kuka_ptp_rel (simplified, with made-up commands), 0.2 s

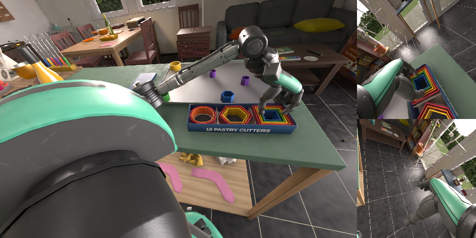R joints 133 57 -70 96 -90 107 -141, 462 -259 366, -1 0 -100, 100 0 -1, 96, tips 15 -12 123, 21 106 124, 4 106 125, -13 107 122, -28 104 102. L joints 53 56 -31 118 75 -79 4, 491 180 53, -2 -1 -100, -74 67 0, 30, tips 15 -15 124, 15 -78 125, 6 -44 67, -10 -42 59, -22 -39 53. Torso joints 209. Base. Head 57 40. Camera 118 71 355, 30 64 -70, 83 -54 -14

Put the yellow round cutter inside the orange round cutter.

L: PTP_REL {A1 1.11, A2 0.17, A3 0.65, A4 -0.41, A5 1.18, A6 -1.15, A7 -0.27}
L: GRIP(30.6)
L: SET_middle({middle_x 0.0, middle_y 0.0, middle_z 3.1})
L: SET_ring({ring_x 0.0, ring_y 0.7, ring_z 1.7})
L: SET_little({little_x 0.0, little_y -0.4, little_z 1.1})
